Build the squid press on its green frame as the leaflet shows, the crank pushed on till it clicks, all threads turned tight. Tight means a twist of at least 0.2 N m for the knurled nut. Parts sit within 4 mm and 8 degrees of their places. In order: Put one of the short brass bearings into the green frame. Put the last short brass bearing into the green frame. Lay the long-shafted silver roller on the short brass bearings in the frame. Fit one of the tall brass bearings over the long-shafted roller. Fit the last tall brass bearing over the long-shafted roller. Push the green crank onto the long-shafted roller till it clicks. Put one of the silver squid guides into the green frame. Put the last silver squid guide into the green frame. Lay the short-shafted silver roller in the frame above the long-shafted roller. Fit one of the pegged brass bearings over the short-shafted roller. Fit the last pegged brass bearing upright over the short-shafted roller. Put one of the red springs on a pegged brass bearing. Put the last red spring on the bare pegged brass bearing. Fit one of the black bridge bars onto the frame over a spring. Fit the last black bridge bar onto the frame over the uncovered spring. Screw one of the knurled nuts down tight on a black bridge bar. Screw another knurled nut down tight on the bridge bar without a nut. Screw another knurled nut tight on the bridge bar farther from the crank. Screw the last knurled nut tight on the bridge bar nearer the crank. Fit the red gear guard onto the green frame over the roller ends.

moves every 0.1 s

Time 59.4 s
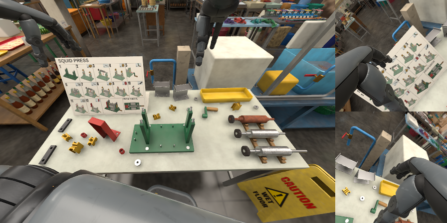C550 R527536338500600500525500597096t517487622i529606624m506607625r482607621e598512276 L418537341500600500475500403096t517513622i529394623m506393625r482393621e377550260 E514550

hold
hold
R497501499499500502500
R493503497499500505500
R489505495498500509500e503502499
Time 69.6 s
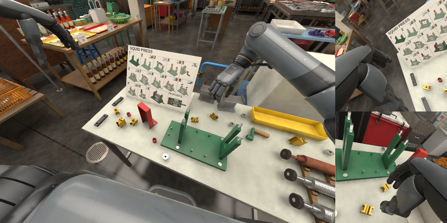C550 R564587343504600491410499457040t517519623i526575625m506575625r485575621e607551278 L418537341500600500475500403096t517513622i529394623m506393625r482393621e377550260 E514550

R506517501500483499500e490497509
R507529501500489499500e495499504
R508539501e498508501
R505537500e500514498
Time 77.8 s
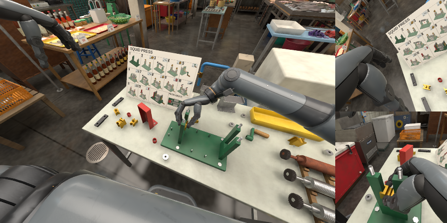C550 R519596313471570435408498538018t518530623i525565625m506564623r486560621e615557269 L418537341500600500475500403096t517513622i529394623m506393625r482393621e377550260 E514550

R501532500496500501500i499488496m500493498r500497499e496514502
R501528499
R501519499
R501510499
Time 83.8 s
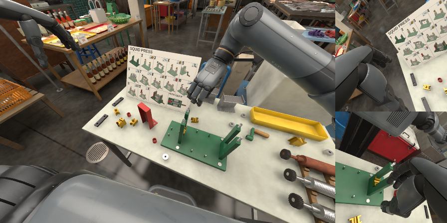C550 R536574327493600505430498429039t516519623i526575625m506574625r485574621e607547279 L418537341500600500475500403096t517513622i529394623m506393625r482393621e377550260 E514550

R509511508502483502500
R509511508502482502500
R510511508502482502500e492500507
R509511508502482502500e494496506
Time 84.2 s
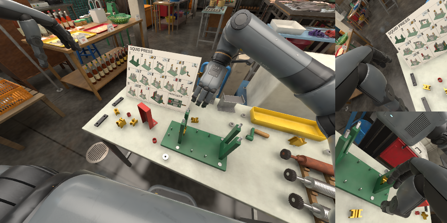C550 R540579331488599505451498413039t516519623i526575625m506574625r485574621e604549282 L418537341500600500475500403096t517513622i529394623m506393625r482393621e377550260 E514550

R508511508502482503500e493492507
R507512507502482503500e493492507
R507513506502482503500e493492505
R507516506501484502500e493492504
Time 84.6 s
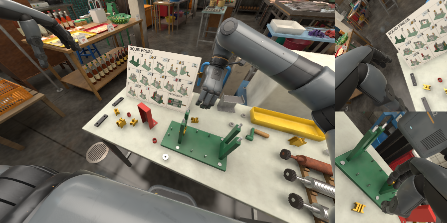C550 R542584334482598504473499404039t516519623i526575625m506574625r485574621e600546284 L418537341500600500475500403096t517513622i529394623m506393625r482393621e377550260 E514550

R507521506501486502500e493496506
R506530506501491501500e495496503
R504540504e497499502
R503538502e498502502
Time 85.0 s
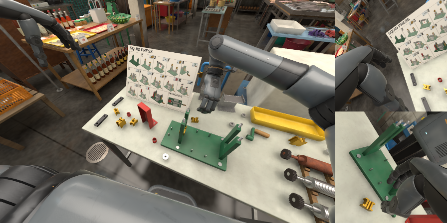C550 R545594336479598501490499401039t516519623i526575625m506574625r485574621e598544286 L418537341500600500475500403096t517513622i529394623m506393625r482393621e377550260 E514550

R501529500500500500500
R500516500
R500507500
hold
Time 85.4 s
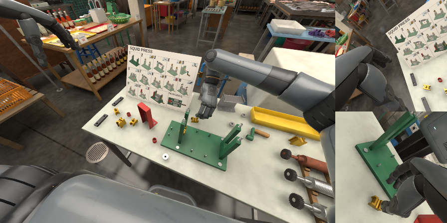C550 R545605336479598501490499401039t516519623i526575625m506574625r485574621e597546286 L418537341500600500475500403096t517513622i529394623m506393625r482393621e377550260 E514550

hold
R500501500
R498506501500499500500
R495514502501498500500
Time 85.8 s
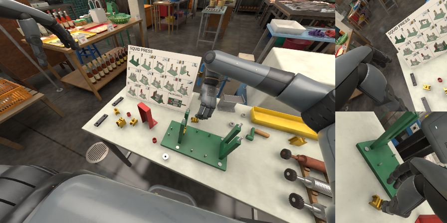C550 R545607337479598501491499400039t516519623i526575625m506574625r485574621e597547287 L418537341500600500475500403096t517513622i529394623m506393625r482393621e377550260 E514550

R492523503501498500500
R491528503500498500500
R492526502500498501500
R493522501e493508503
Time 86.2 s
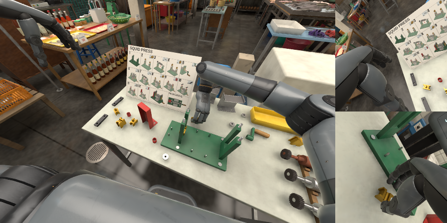C550 R541618338479598501494500400039t516519623i526575625m506574625r485574621e593553289 L418537341500600500475500403096t517513622i529394623m506393625r482393621e377550260 E514550

R495516500
R496511500
R498506500
R499502500
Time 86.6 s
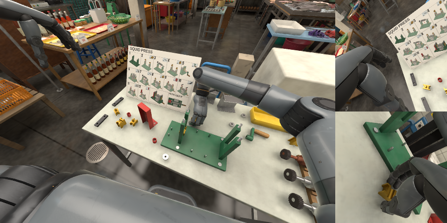C550 R540623338479598501494500400039t516519623i526575625m506574625r485574621e591555290 L418537341500600500475500403096t517513622i529394623m506393625r482393621e377550260 E514550

hold
Rt500505500i499495500m500494500r500495500
Rt500511500i499489500m500489500r501489500
Ri499489500m500489500
Rt501505499i500498499m500499499r500495500
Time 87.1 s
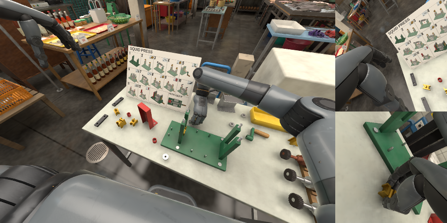C550 R540623338479598501494500400021t516528623i525565625m506565625r486565621e591555290 L418537341500600500475500403096t517513622i529394623m506393625r482393621e377550260 E514550

Rt501511497i500495498m500498498r500497500
Rt502519494i499492497m500496497
Rt502516495m500494498
Rt502515496i499490498r500499500
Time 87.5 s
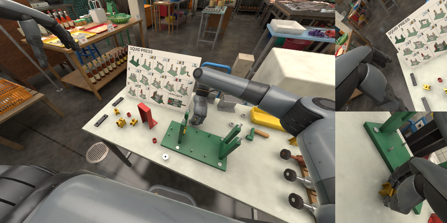C550 R540623338479598501494500400019t517531622i525566624m506566624r486563621e591555289 L418537341500600500475500403096t517513622i529394623m506393625r482393621e377550260 E514550

hold
Rm500493498r500499500
Rt502515495i499490497r500499500
R500494500
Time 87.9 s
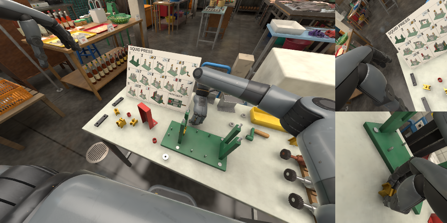C550 R540623338479598501494500400018t516531623i525565624m506566624r486561621e591555289 L418537341500600500475500403096t517513622i529394623m506393625r482393621e377550260 E514550

R500484500
R500470500
R500457499e505478499
R501449499t502518495i499489497m500493498
